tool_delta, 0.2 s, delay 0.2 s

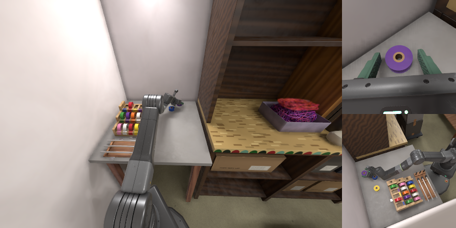R 81 592 973, 49 58 65, 80 0 -60, 72. Base. Camera 618, 0 60 80, 100 0 0

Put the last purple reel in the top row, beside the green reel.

R488500509500500500500 B500500500
